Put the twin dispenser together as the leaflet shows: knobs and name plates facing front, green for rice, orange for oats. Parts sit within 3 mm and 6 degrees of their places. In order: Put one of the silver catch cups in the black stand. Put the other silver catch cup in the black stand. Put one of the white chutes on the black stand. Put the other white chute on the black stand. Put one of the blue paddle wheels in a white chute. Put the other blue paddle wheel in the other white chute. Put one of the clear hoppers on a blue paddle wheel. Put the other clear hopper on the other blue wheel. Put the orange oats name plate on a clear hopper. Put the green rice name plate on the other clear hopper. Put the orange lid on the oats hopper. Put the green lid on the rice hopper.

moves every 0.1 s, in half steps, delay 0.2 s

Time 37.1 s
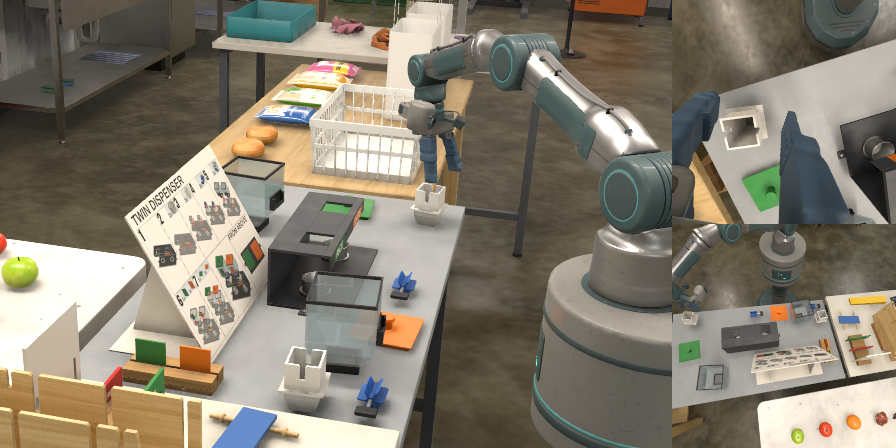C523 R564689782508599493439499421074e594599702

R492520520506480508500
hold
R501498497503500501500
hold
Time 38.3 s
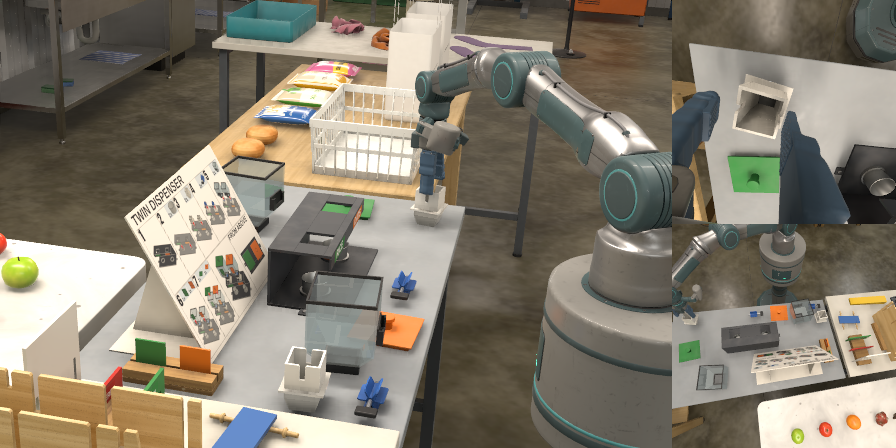C523 R563701789500600499462499408074e595608705

R505516502
hold
hold
R501496497500500500460
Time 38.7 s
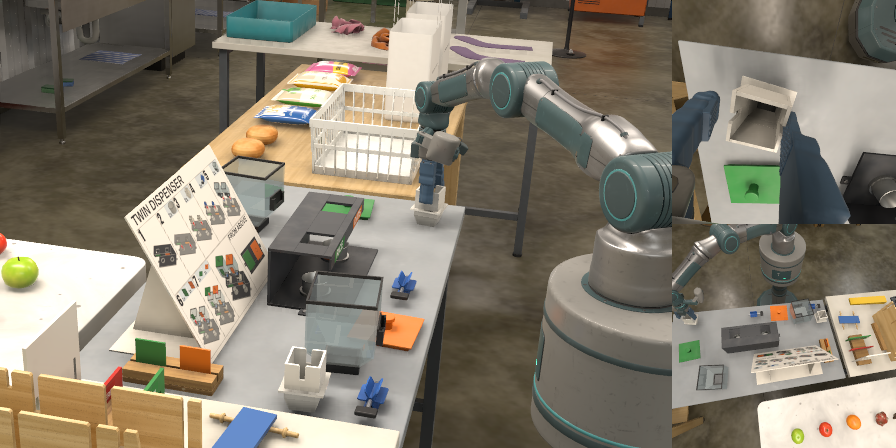C523 R564706790500600499462499408074e595612705

R501496497500500500460
R500496496500500500460
R502496495502500499460
R502496495502500499490
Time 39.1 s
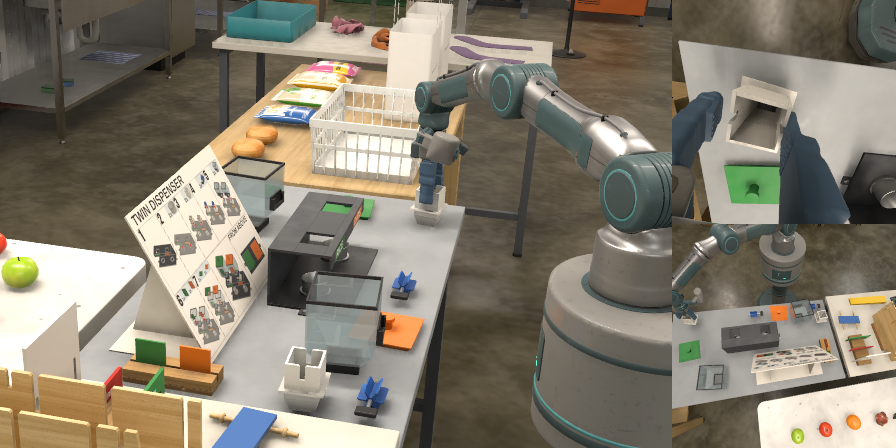C523 R564706790500600499462499408059e595612706

R501496497500500500490
R501496497500500500490
hold
hold
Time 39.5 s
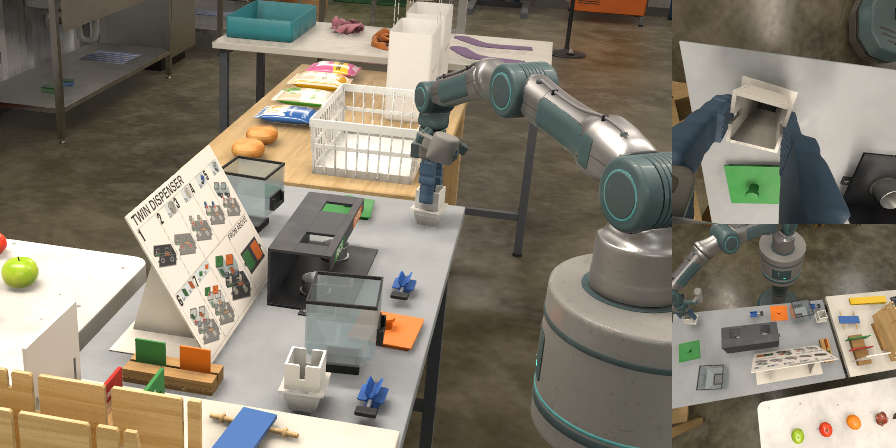C523 R563706791500600499462499408059e595613705

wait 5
R502494495
hold
hold
hold
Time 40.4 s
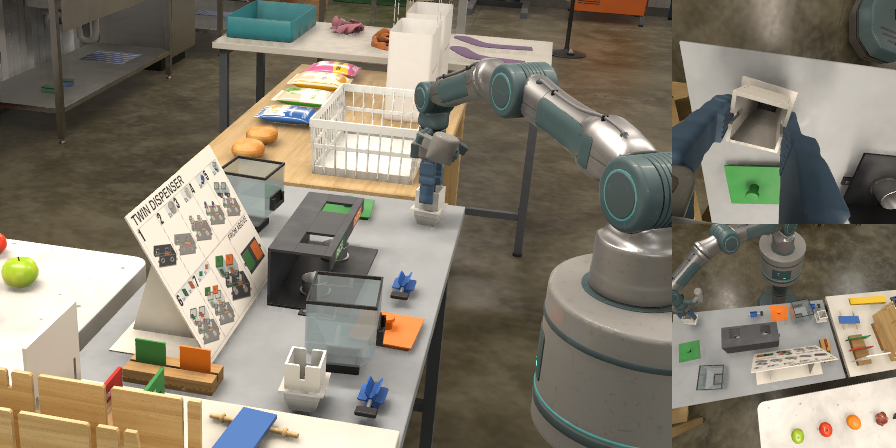C523 R564705790500600499462500408059e595611705

R502478495500498500500
R499456492500494500500
R484432476500482500500
R463420456500466500500
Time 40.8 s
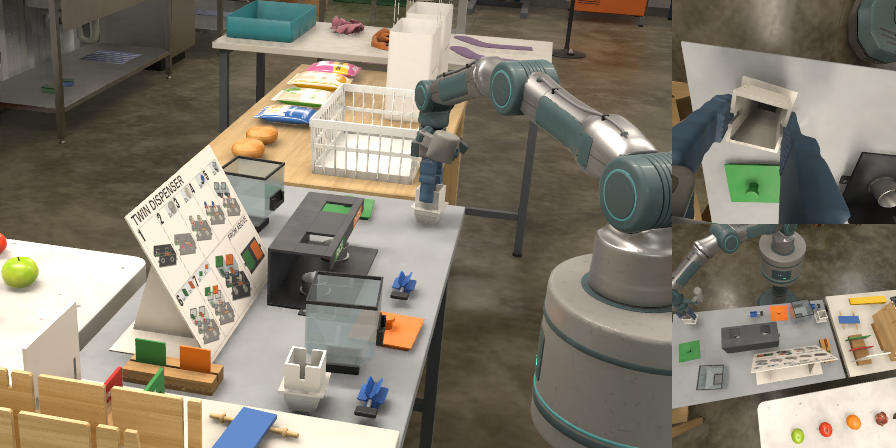C523 R563702790500600499463499407059e595609705

R443410433500444500500
R431408418500426500500
R425412406500410500500
R420418401500400500500
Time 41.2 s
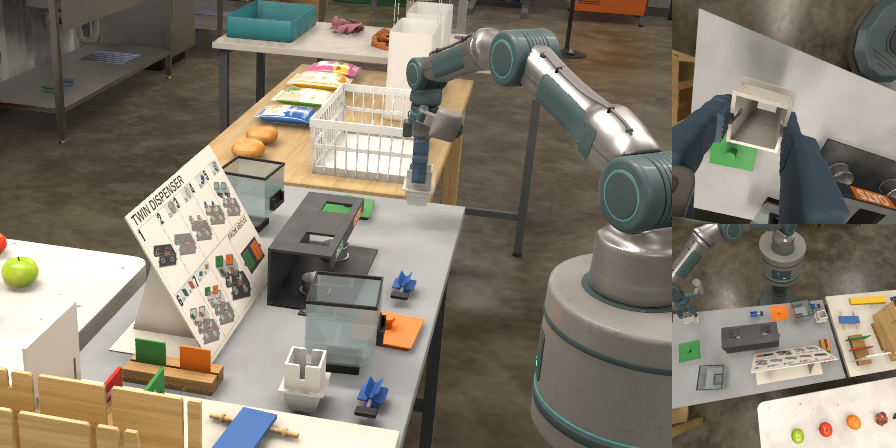C523 R553686779500600500498500400059e591590697

R419426398498396498500
R416432396498396499500
R415446392498400499500
R414460390500408500500
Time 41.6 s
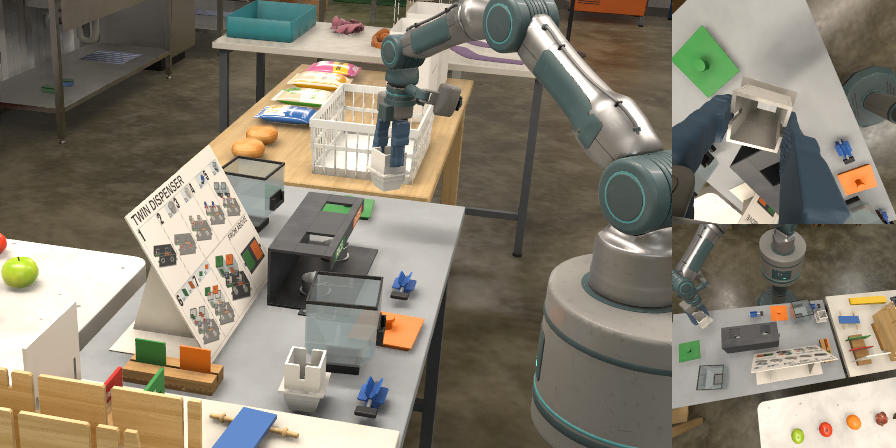C523 R534670757500600500570500429059e585573684

R420484397500424500500
R430504414500442500500
R452524440498462501500
R472530465499478503500
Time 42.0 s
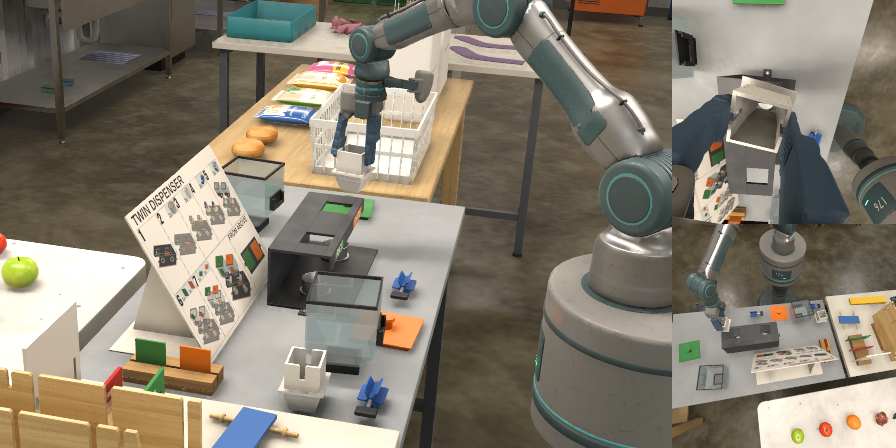C523 R520667740501600500595499468059e578567673

R490522484499490502500
hold
hold
hold
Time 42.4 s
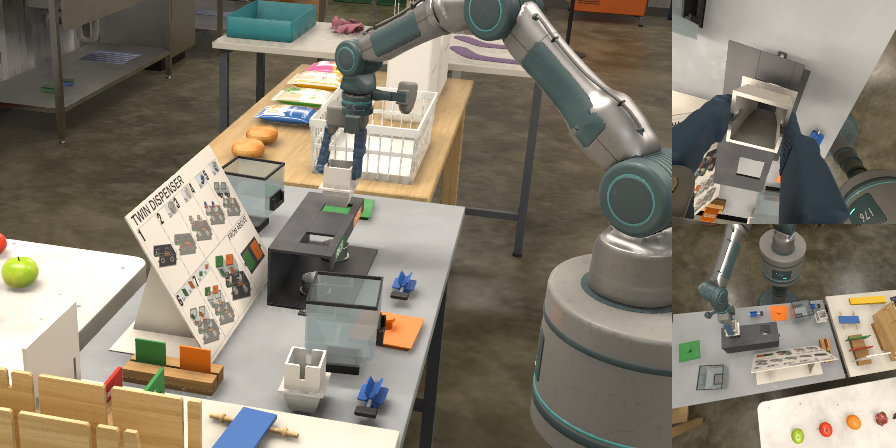C523 R516672735500600499598500478059e575568671

R500500498
R500504498502500500500
R500508498
R500508498
R500508498
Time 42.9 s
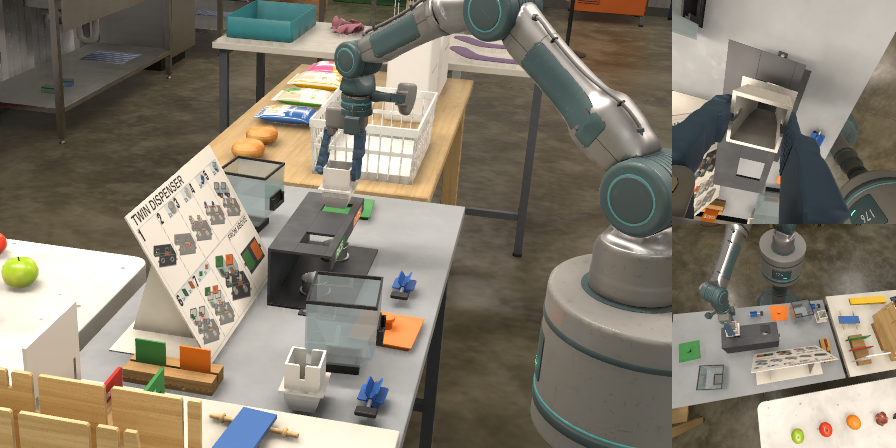C523 R516673735500600500598500478059e575568672

R502508498
R502508498
R502510498
R502510498
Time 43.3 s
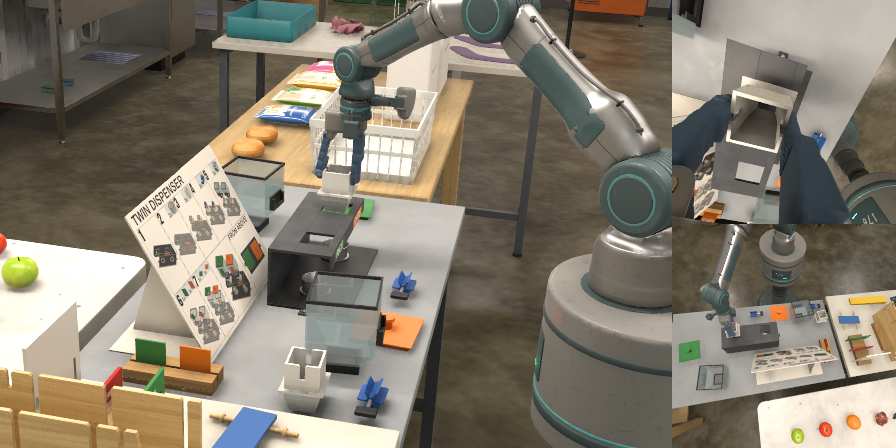C523 R516675735500600500598500478059e574569672

R502510498
R502508498
R502508498
R502508498
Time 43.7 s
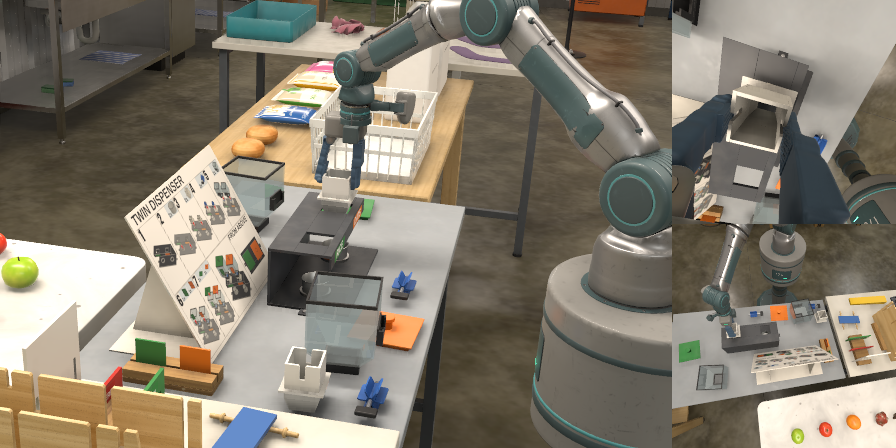C523 R516678736500600500598500478059e574570673

R501508496
R501508496
R502508498
R502508498
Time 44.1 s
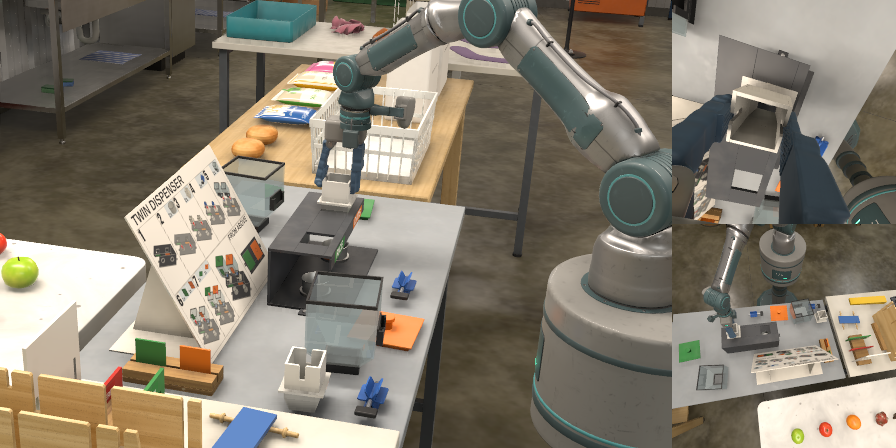C523 R516680735500600500598500478059e573571673

R502510498
R502510498
R502510498
R502508498
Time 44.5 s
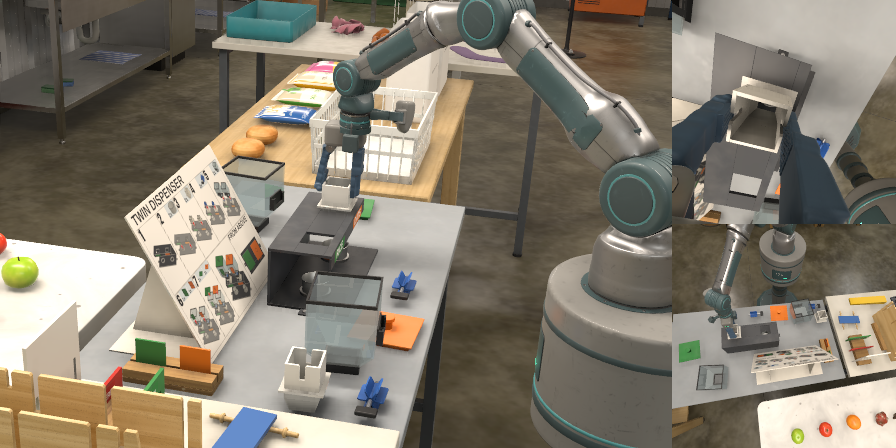C523 R516683736500600500598500478059e573573674

hold
R502500498
hold
hold
R502498498500500500511
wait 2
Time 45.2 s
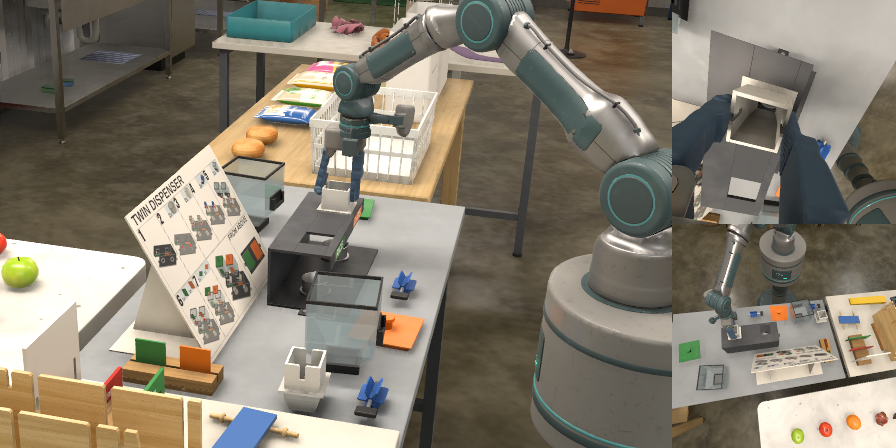C523 R516684736500600500598500478059e573573674

hold
hold
R505496495
hold
R505498497
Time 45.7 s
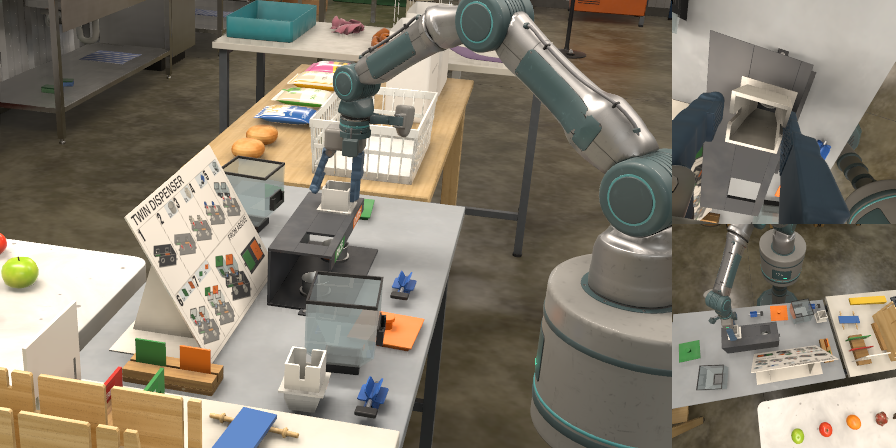C523 R516685736500600499598500478070e573573674

hold
hold
hold
R502476498
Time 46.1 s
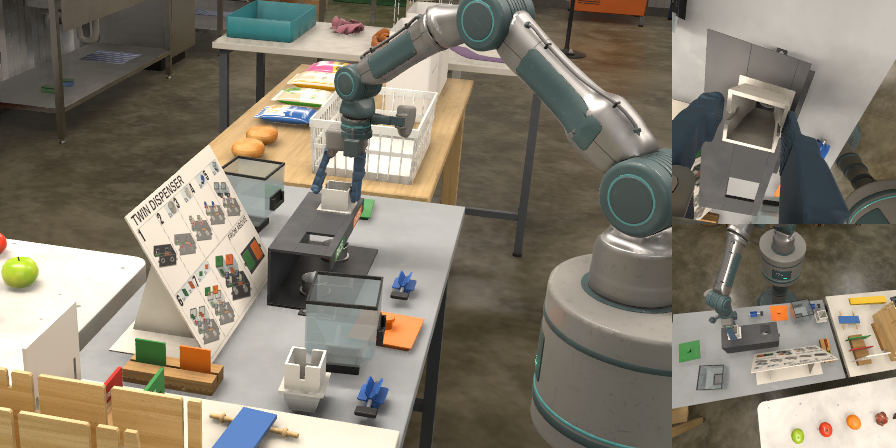C523 R517685735500600499598500478070e573573674

R503458495
R502446491
R502452481
R495464460
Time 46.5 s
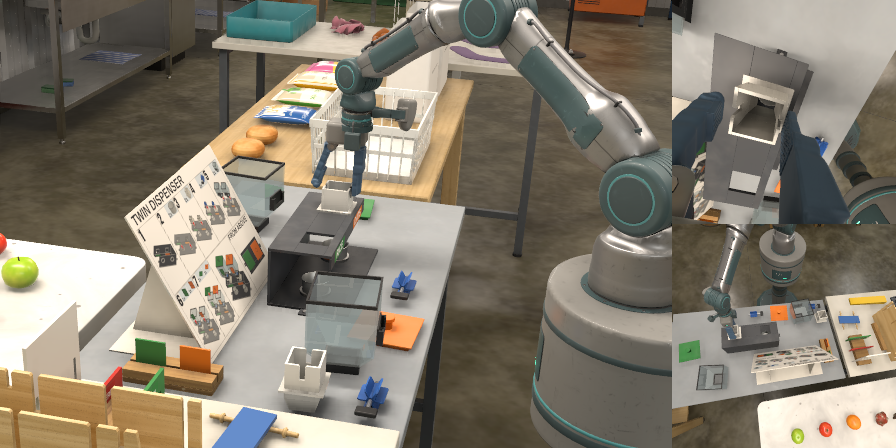C523 R517677735500600500598500478070e574570672

R493478434500500500504
R487488400
R487488378
R485488360
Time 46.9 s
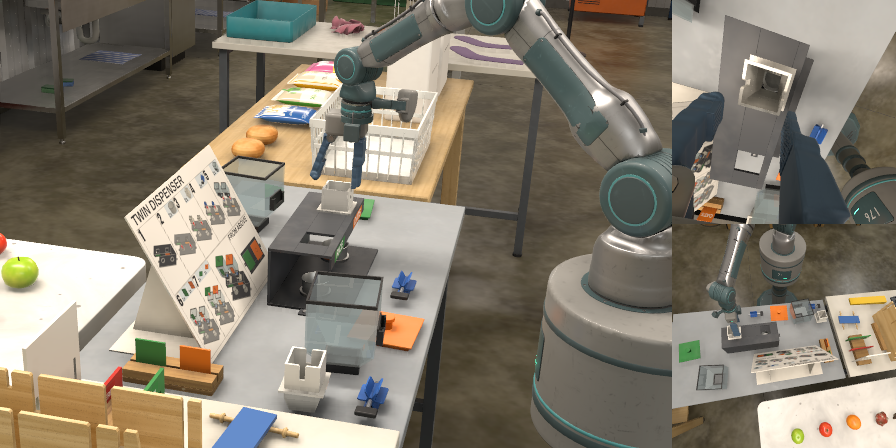C523 R515674723500600500598500478074e575562665

R488488355
R489490354
R489490354
R491490354
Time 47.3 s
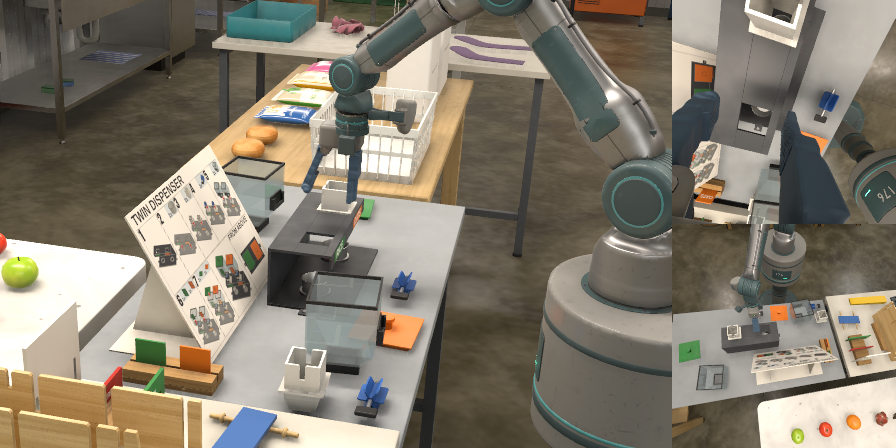C523 R513672695500600501598500478074e576552650

R490492352
R490494352
R490498354
R491500354498498500500
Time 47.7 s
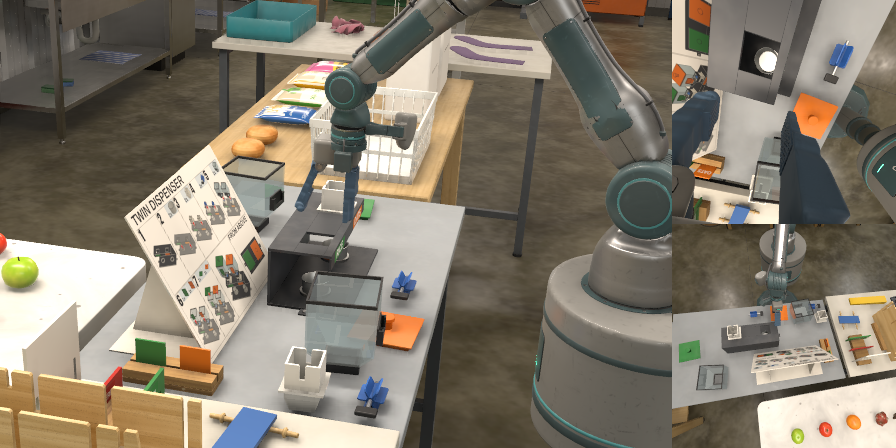C523 R510671666500600501597500478074e577545635

R491504354498496500500
R493508353
R492514356496496501500
R490522356496496501500
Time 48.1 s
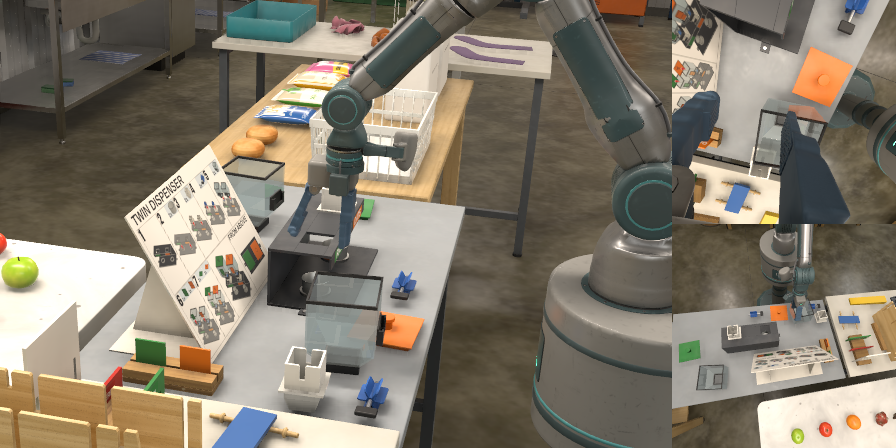C523 R508672637500600501598500479074e577543622

R491530358
R492544362498496499500
R491556371
R492566391
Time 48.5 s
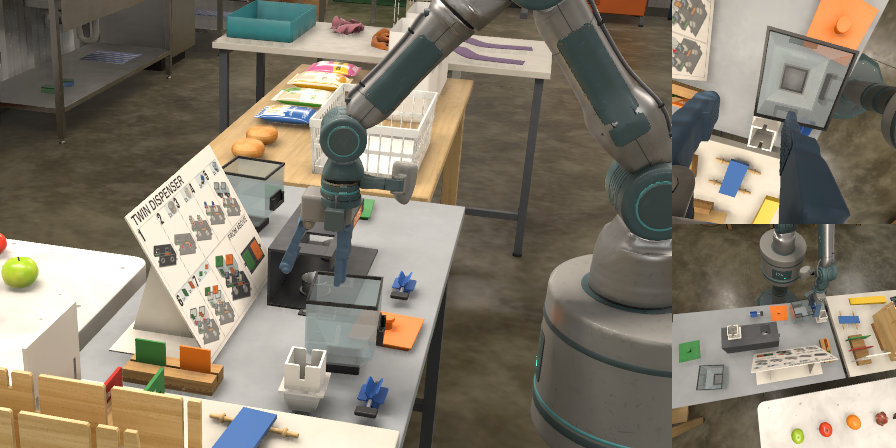C523 R506678609500600501598500481074e573545610

R493568418496498501500
R495560450
R498548474
R501528492498500502500
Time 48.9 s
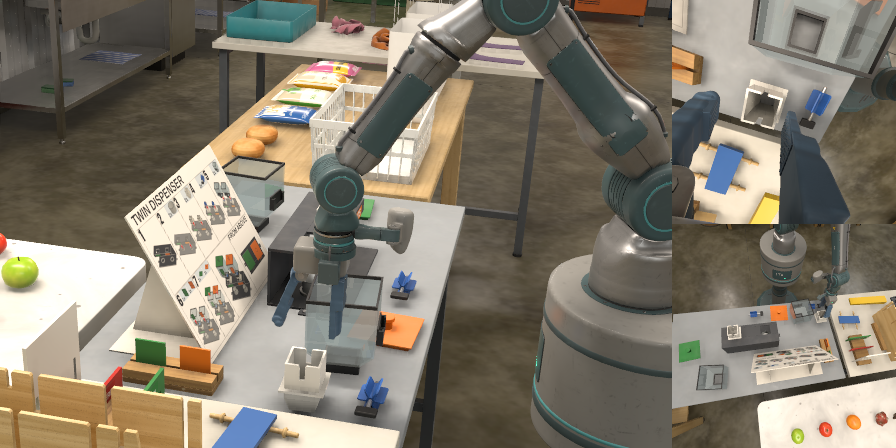C523 R505691592501600501599499483074e564553600

hold
hold
hold
hold
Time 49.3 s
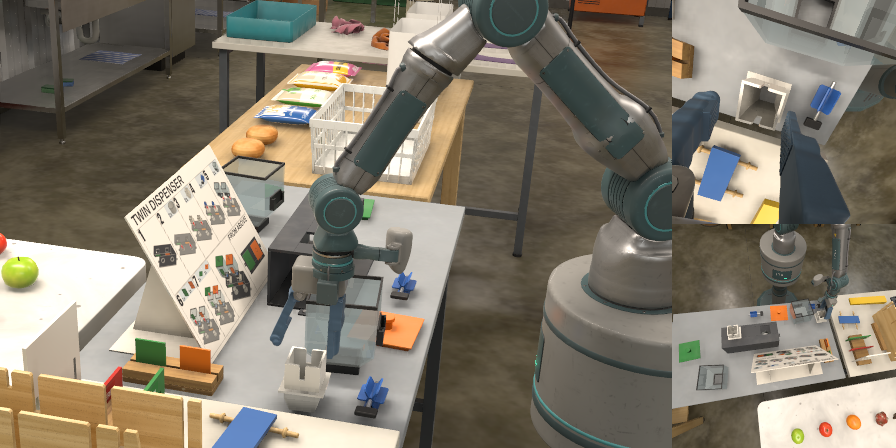C523 R505695590500600500599500483074e562555600

hold
hold
R503500504
hold
R503498504
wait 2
